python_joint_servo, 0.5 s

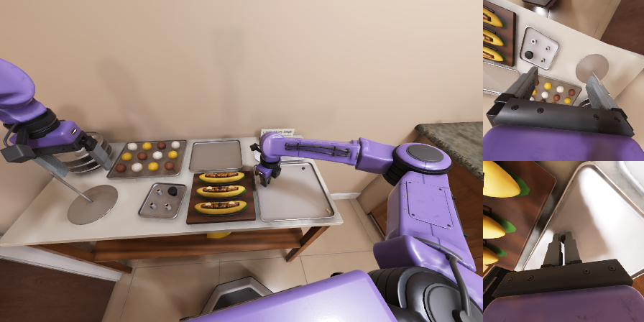R joints 95 51 75 108 -62 -94 -130, 482 -200 29, 0 0 -100, 56 -83 0, 11. L joints 168 16 0 98 7 -84 27, 480 320 265, 0 0 -100, 0 100 0, 94. Torso joints 677. Base. Camera 127 -18 591, 65 -15 -75, -22 -98 0
right.servo_j([1.659, 0.895, 1.315, 1.877, -1.078, -1.648, -2.266])
right.gripper.move(0.011)
left.servo_j([2.939, 0.287, 0.008, 1.717, 0.120, -1.460, 0.473])
left.gripper.move(0.094)
torso.move(0.677)
base.move(0.000, 0.000, 0.000)

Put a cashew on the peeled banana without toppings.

right.servo_j([1.839, 0.685, 1.260, 1.768, -0.887, -1.673, -1.531])
right.gripper.move(0.010)
